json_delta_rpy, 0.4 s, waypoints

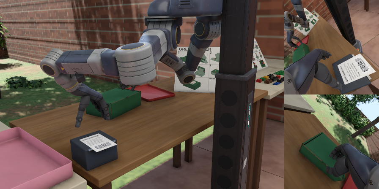R 407 -8 908, 10 2 -99, 98 17 11, 35, tips 15 22 125, 21 72 125, 4 72 125, -12 72 121, -27 74 109. L 249 410 909, -4 7 -100, 24 97 6, 96, tips 15 12 123, 21 -106 124, 4 -106 125, -13 -107 121, -28 -104 102. Base. Camera -388 1049 1255, 54 -80 -28, -83 -55 -3

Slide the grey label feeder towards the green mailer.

{"right": {"position": {"x": 0.4, "y": -0.3, "z": 0.0}, "thumb": {"thumb_x": 0.0, "thumb_y": -0.2, "thumb_z": 0.0}, "index": {"index_x": -0.1, "index_y": -0.6, "index_z": 0.0}, "middle": {"middle_x": 0.0, "middle_y": -0.6, "middle_z": -0.5}, "ring": {"ring_x": 0.0, "ring_y": 0.1, "ring_z": 0.0}, "little": {"little_x": 0.3, "little_y": -0.3, "little_z": 0.2}}, "left": {"position": {"x": -25.1, "y": 28.6, "z": -0.1}, "rotation": {"roll": 0.6, "pitch": 0.0, "yaw": -3.5}, "thumb": {"thumb_x": 0.2, "thumb_y": -0.3, "thumb_z": 0.1}, "index": {"index_x": -0.1, "index_y": 0.1, "index_z": 0.4}, "middle": {"middle_x": -0.3, "middle_y": 0.4, "middle_z": -0.3}, "ring": {"ring_x": -0.5, "ring_y": 0.4, "ring_z": 0.3}, "little": {"little_x": -0.7, "little_y": -0.2, "little_z": -0.1}}}
